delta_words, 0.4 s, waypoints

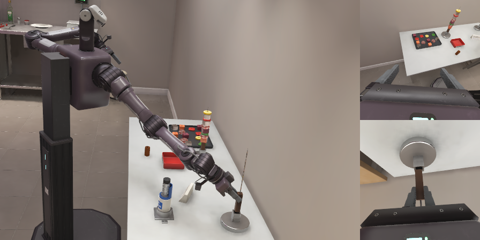R 312 819 1294, 74 67 3, -3 0 100, 19. L -347 576 2311, 73 67 -15, -21 0 -98, 110. Base. Camera 950, 4 37 93, 100 -10 0

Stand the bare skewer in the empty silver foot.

R right 1 down 11 tipaway 0 close 19 L away 1 tipaway 0 B500500500
